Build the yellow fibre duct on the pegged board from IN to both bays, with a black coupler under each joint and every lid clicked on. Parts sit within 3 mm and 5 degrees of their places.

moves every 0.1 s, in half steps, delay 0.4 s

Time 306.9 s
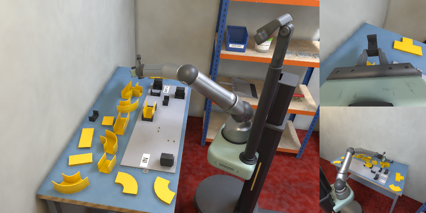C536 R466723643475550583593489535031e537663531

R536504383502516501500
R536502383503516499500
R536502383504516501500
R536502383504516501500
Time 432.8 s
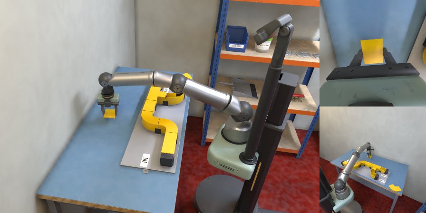C536 R437736559499600510600501501059e530673548

R573498589500506500500
R573500589499506502500
R572500586501506503500
R572498586
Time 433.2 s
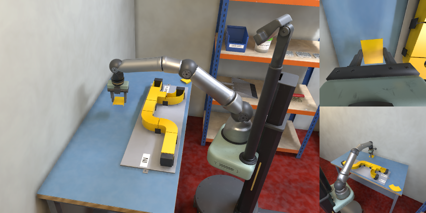C536 R451728575499599510600502498059e541657553

R572500586500504500500
R573500589499506502500
R574498587501506503500e537478521
R574500587502506501500
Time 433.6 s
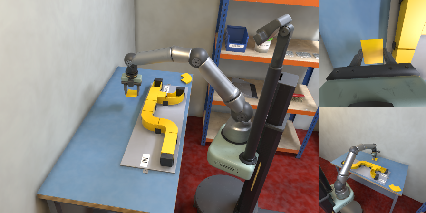C536 R467728595497599511600503493059e553648560

R571500583500506500500
R569502583499504502500
R557506568499504502500
R544512551500504500500
